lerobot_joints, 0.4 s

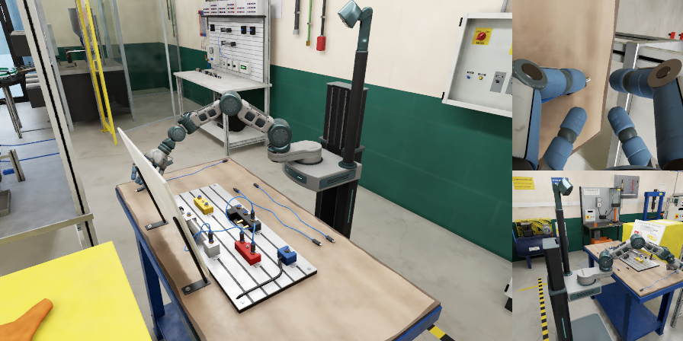R joints 7 20 49 76 -29 11 24, 857 -158 48, 75 15 -64, 59 -60 54, 39, tips 0 -29 157, 29 0 157, 0 29 157, -30 0 158. Torso joints 537. Base. Camera 1053 1200 706, -45 -78 -43, -87 50 -1
{"j1.pos": 7.0, "j2.pos": 19.6, "j3.pos": 48.8, "j4.pos": 75.6, "j5.pos": -28.7, "j6.pos": 11.0, "j7.pos": 24.2, "grip.pos": 24, "thumb_x.pos": 0.0, "thumb_y.pos": -29.1, "thumb_z.pos": 157.2, "index_x.pos": 29.0, "index_y.pos": 0.0, "index_z.pos": 157.2, "middle_x.pos": 0.0, "middle_y.pos": 28.9, "middle_z.pos": 157.4, "ring_x.pos": -29.6, "ring_y.pos": 0.0, "ring_z.pos": 157.5, "t1.pos": 536.5, "forward.pos": 0.0, "left.pos": 0.0, "turn_left.pos": 0.0}

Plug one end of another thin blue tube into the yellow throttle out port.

{"j1.pos": 6.9, "j2.pos": 18.8, "j3.pos": 52.5, "j4.pos": 73.7, "j5.pos": -27.8, "j6.pos": 8.9, "j7.pos": 23.8, "grip.pos": 19, "thumb_x.pos": 0.0, "thumb_y.pos": -25.1, "thumb_z.pos": 157.2, "index_x.pos": 25.0, "index_y.pos": 0.0, "index_z.pos": 157.2, "middle_x.pos": 0.0, "middle_y.pos": 24.9, "middle_z.pos": 157.4, "ring_x.pos": -24.6, "ring_y.pos": 0.0, "ring_z.pos": 157.5, "t1.pos": 536.5, "forward.pos": 0.0, "left.pos": 0.0, "turn_left.pos": 0.0}
